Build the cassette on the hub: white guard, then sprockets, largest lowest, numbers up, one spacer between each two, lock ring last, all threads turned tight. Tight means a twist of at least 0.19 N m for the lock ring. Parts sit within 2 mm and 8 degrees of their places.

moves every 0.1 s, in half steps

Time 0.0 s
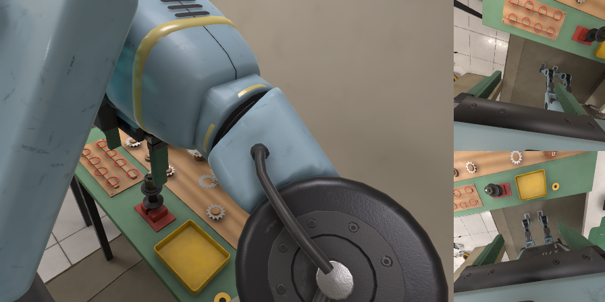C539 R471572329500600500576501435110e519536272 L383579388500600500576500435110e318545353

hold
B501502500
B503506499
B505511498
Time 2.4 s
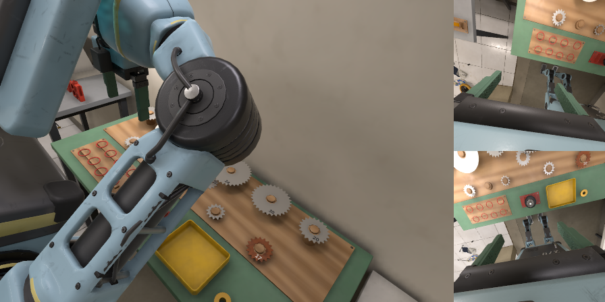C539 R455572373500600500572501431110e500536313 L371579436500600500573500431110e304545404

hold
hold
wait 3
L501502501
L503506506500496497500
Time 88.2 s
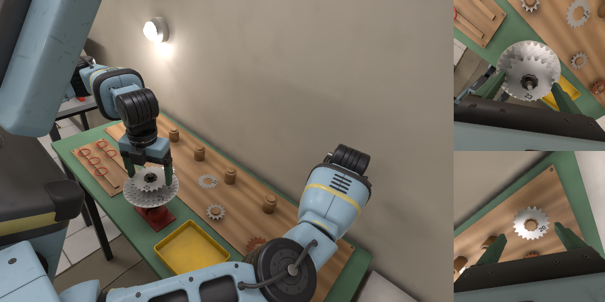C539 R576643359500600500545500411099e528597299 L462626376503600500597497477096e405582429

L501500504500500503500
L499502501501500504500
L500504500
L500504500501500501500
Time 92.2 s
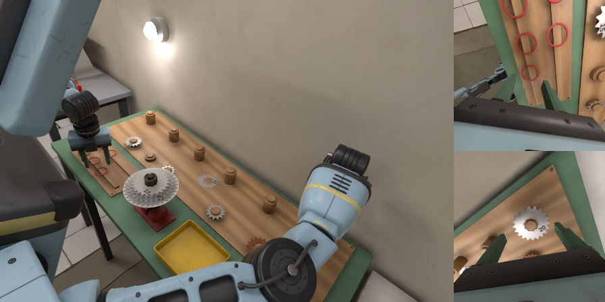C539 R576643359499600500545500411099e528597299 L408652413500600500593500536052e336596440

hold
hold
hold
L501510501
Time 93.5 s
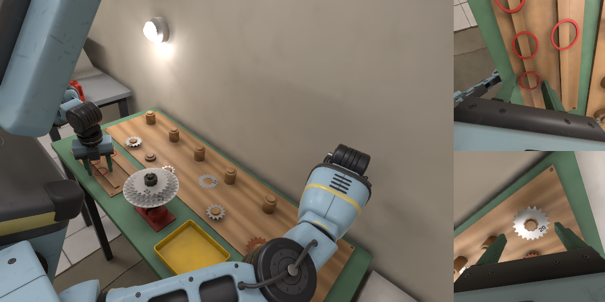C539 R576643359499600500545500411099e528597299 L409660413500600500593500537052e336599439

hold
hold
hold
L500498500500500500481
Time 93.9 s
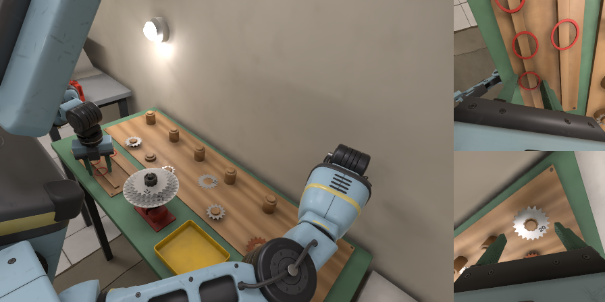C539 R576643359499600500545500411099e528597299 L409660413500600500593500537042e336599439

hold
hold
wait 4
L500492500
L503480500
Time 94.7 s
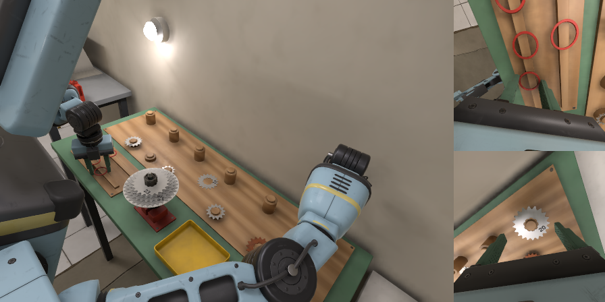C539 R576643359499600500545500411099e528597299 L409660413500600500593500537041e336599440

L514464491500502500500
L528448480500506500500
L548438468501510501500e571474519
L561436459500512503500
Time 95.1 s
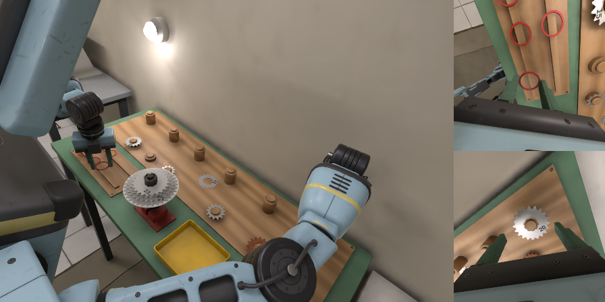C539 R576643359500600500545500411099e528597299 L415649409500600500594499533041e345595442

L568434455499514501500
L568432452500514500500
L568432452500514500500
L567434454500514500500
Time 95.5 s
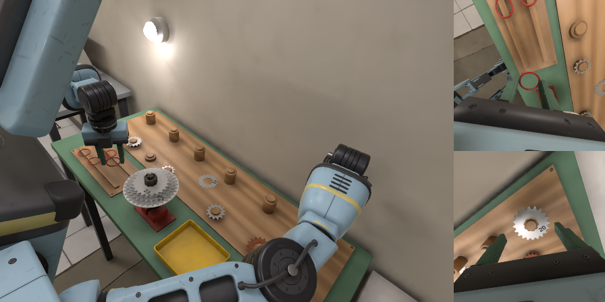C539 R576643359500600500545500411099e528597299 L429634399500600500597500523041e367589443

L568434455500514500500
L570436453499512499500e590454476
L571444452499512499500
L575456448501514499500
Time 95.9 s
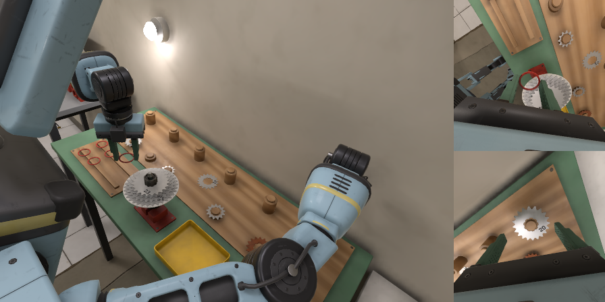C539 R576643359499600500545500411099e529597299 L445620388500600500599500513041e388580438

L578478448501514499500
L574496449500512500500
L556514462499508499500
L536524477500506497500
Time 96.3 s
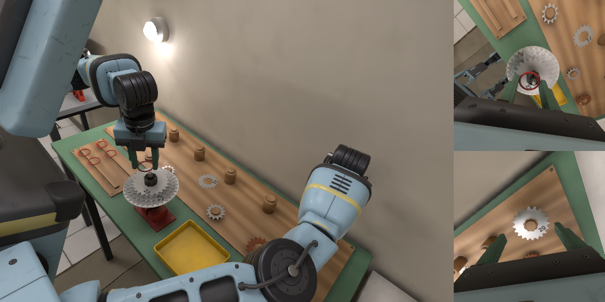C539 R576643359499600500545500411099e529597299 L460618377499600500600501504041e404578429

L515522490
L503516497
hold
L499504501
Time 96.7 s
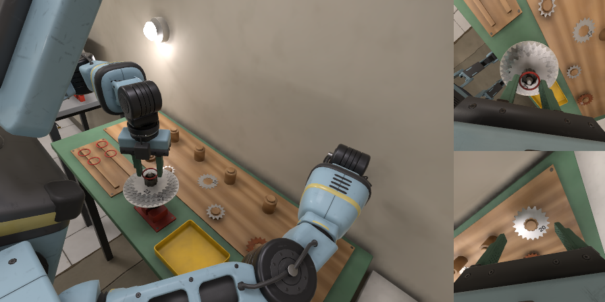C539 R576643359499600500545500411099e529597299 L462622376500600500600500503041e406580428

hold
hold
L501504499507500501500
L500508497513500501500
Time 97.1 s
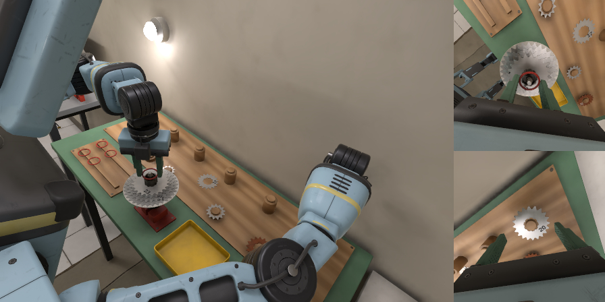C539 R576643359500600500545500411099e529597299 L462622376500600502600500503041e407580427

L500510497510500501500
L500510497
L500508500
L500504503
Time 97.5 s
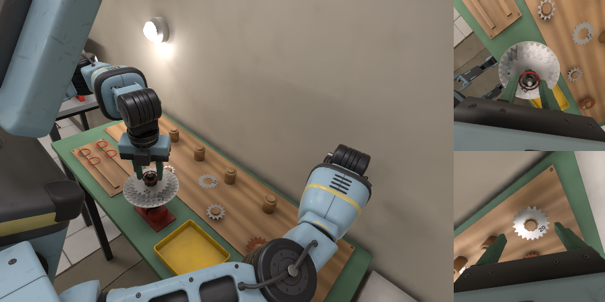C539 R576643359499600500545500411099e529597299 L462624375499600506600500503041e408580426

L500502506
L500502503497500500500
L500502503494500500500
L500502503493500499500
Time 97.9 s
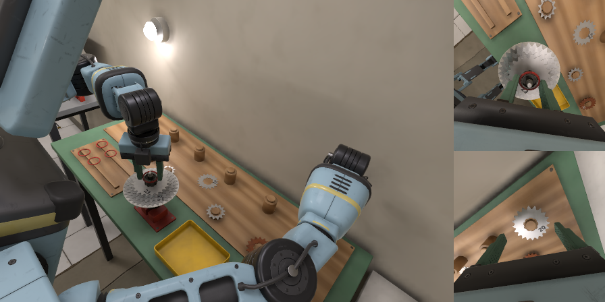C539 R576643359499600500545501411099e529597299 L462625376499600504600501503041e407581427

L500502500493500499500
L500504500494500500500
hold
hold
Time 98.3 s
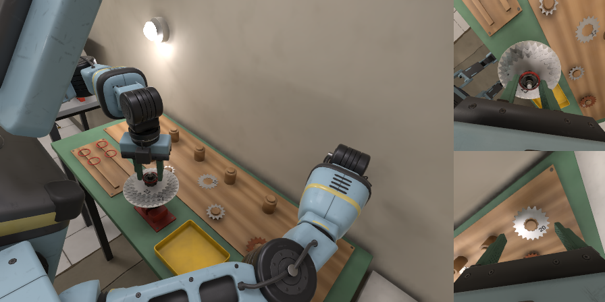C539 R576643359499600500545500411099e529597299 L462625376500600500600500503041e406582428

hold
R501512499 L500504500
R504524499 L500508500
R504532499 L500512500
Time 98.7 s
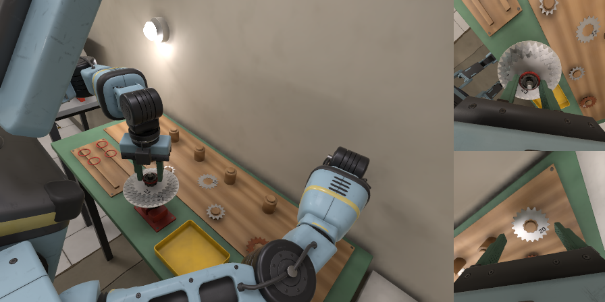C539 R577646359499600500545500411099e528598299 L462626376500600500600500503041e406583428

R504532499 L500514500
R501526499 L500512500
R500516500 L500508500
R500508500 L500506500
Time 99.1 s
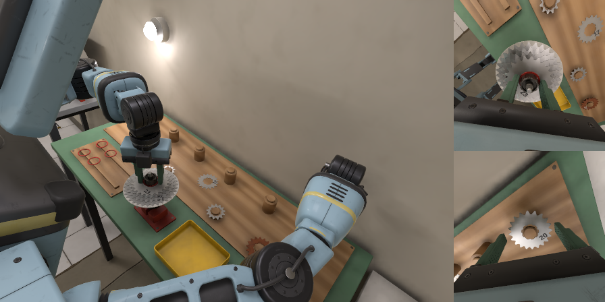C539 R577651358499600500545500411099e528601299 L462628376500600500600500503041e406584428

hold
hold
R500500500500500500491
hold
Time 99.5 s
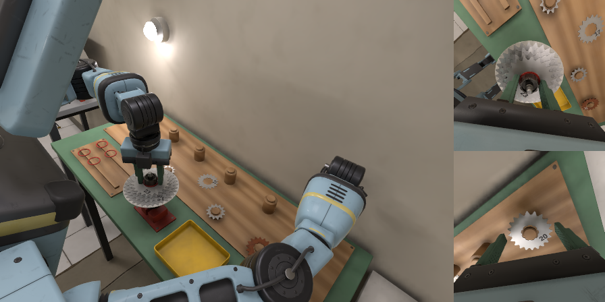C539 R577652358499600500545500411097e528601299 L462629376500600500600500503041e406584428

hold
hold
R500500500500500500481 L500500500500500500511
hold
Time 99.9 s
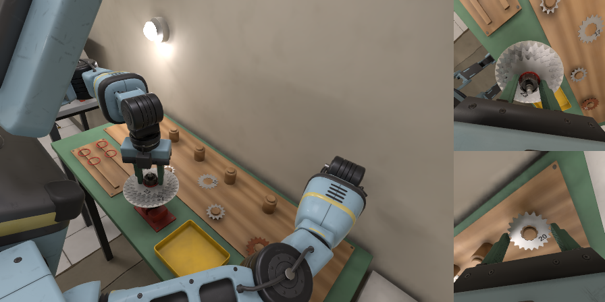C539 R577652358499600500545500411084e528601299 L462629376500600500600500503042e406584428

hold
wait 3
R500498500 L500498500
R500490500 L500488500
R497480500 L499472501
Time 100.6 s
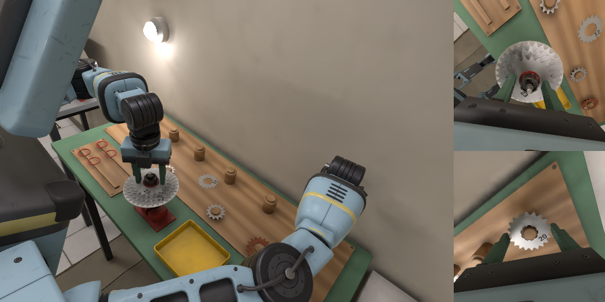C539 R577651358499600500545500411084e528601299 L462628376500600500600500503052e406584428

R479470502500496500500 L493456504500498500500e493472502
R458462504500490500500 L482446513500496500500e483466506
R432460507500486500500 L460458530500494500500e455474523
R412464510500482500500 L439478546500490500500e431488537
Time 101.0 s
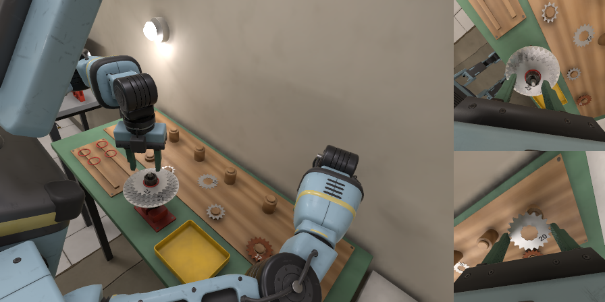C539 R568643359500600501550500414084e530600294 L457618379500600500600500505052e401578431

R401468513500480500500 L425494558500488500500e414504543
R398468513499480501500e505488480 L418502562500488500500
R397468512499480501500e507468487 L416514564500488500500
R397466512499480501500e506458494 L418526562501488501500
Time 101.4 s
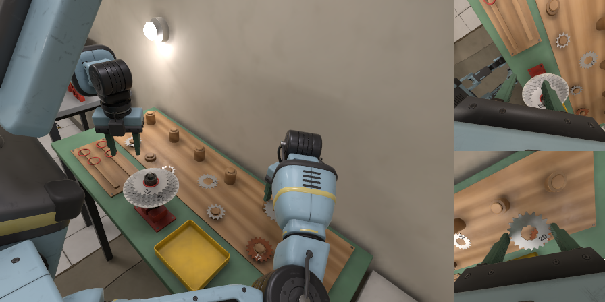C539 R547636363501600500563500422084e531597289 L440619393501600500599499515052e381580440

R397468512499480501500e501464504 L422536558500488503500
R397466515499480501500e499464510 L423544559499490501500
R397468515500480503500e496464518 L425548558500490500500
R397468515500478503500e493470527 L423548557500490500500
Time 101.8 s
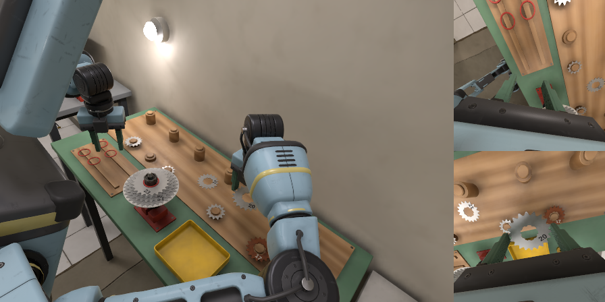C539 R524629366500600500574500433084e531590291 L423628406500600500597500523052e357586443

R398466513500478500500e491462530 L423546557501490501500
R397468512500480500500e488462536 L425548558501488501500
R398466513500480500500 L428548558500488500500
R398470513499480501500e481468546 L429550554500490500500
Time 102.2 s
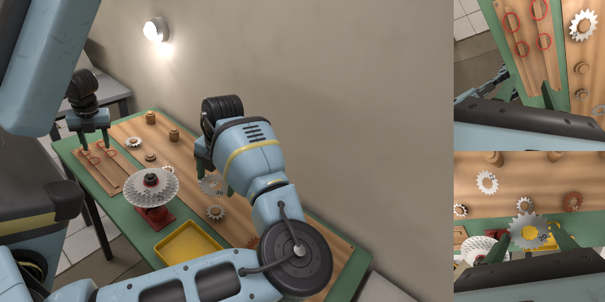C539 R505623368500600500582500443084e529582298 L409637417500600500595500530052e333591439

R398470513500480500500e475456549 L444554543500492500500
R403478512500482500500e475466546 L464558526500492500500
R408490512499484501500e471482553 L483548512
R411496512500486503500e471488550 L496534504
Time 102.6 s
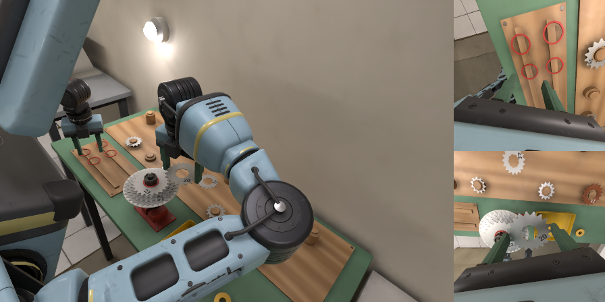C539 R481617372500600500590500457084e523575309 L398650425500600499593500536052e321594434

R414502511501488501500 L501518501500498500500
R421504510500488500500
R441504507500492500500
R465502505500496500500
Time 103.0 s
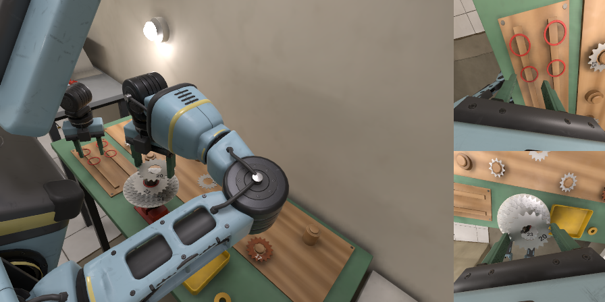C539 R464618374500600500594500465084e517574319 L398652426500600499593500537052e321594434

R484500502
hold
R500500500
hold
R500502500
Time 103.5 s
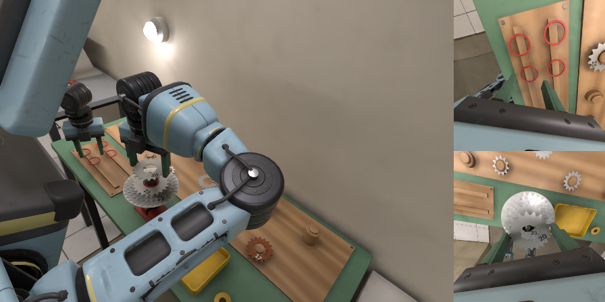C539 R462618374500600500594500465084e516574321 L398652426500600500593500537052e321594434

R499512501499500499500
R496524504497500494500
R494528506497500494500
R494526506497502494500
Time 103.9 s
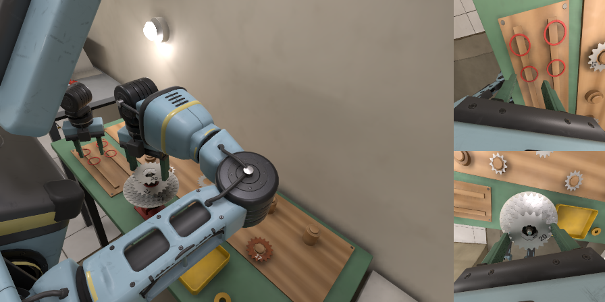C539 R461623375503600498594496465084e515576323 L398652426500600499593500537052e321594434

R497522503
R500514500
R501508499
R504504499
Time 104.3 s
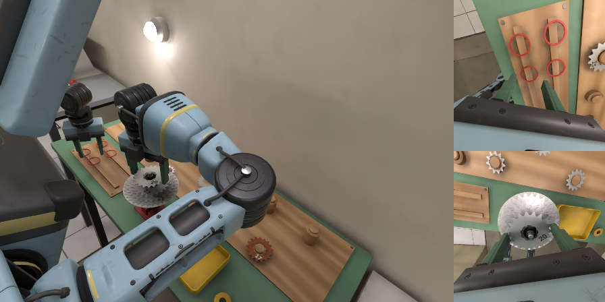C539 R461626375504600497593495465084e514577324 L398652426500600500593500537052e321594434

R504502499
R504500499500500503500
R501500499501500504500
R500500497501500504500
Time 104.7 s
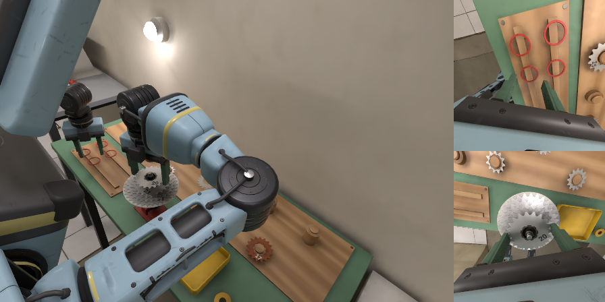C539 R462626375502600498593498464084e515578323 L398652426500600499593500537052e321594434

R501502501
R501502504
R499504504
R496504501
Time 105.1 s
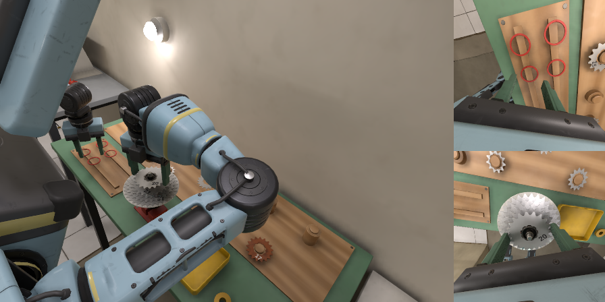C539 R462627375501600498593498465084e515578323 L398652426500600500593500537052e321594434

R497504500
R497502497
R500502497
R503502500
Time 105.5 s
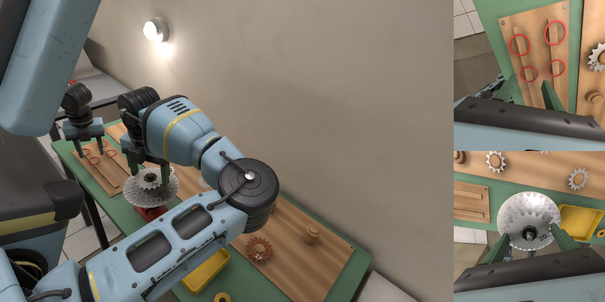C539 R461627375501600498594498465084e516579323 L398652426500600499593500537052e321594434

R503502503501500501500
R501502504501500504500
R500502503501500504500
R499504501501500504500
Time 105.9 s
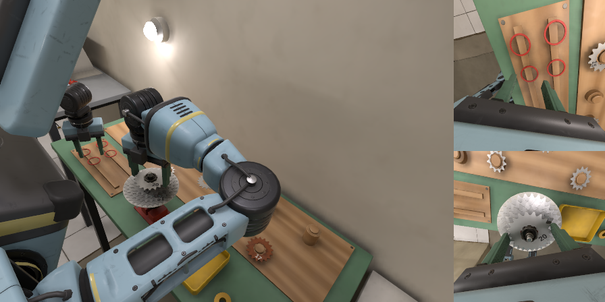C539 R461628375499600499594501465084e516580322 L398652426500600500593500537052e321594434

hold
R499502501501500501500
R500500500
hold
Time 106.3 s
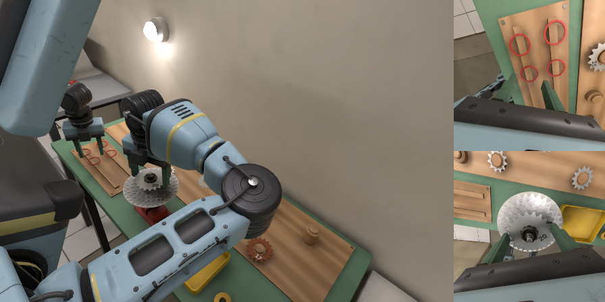C539 R461628375498600500594502465084e517580321 L398652426500600500593500537052e321594434

L500502500
R500502500 L499512501
R500506500 L499522501
R500508500 L499528501
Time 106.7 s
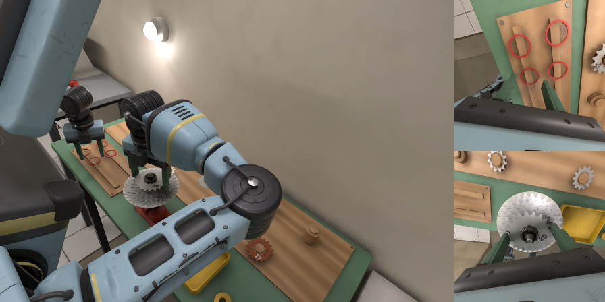C539 R461629375498600500594502465084e517581321 L398655426500600499593500537052e321595434

R500508500 L500528500
R500506500 L500524500
L500516500
L500508500
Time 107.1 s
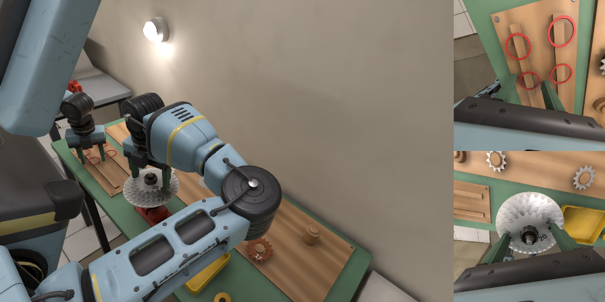C539 R461630375498600500594502465084e517582321 L398660426500600500593500537052e322596434

hold
hold
R500500500500500500511 L500500500500500500495
hold
hold
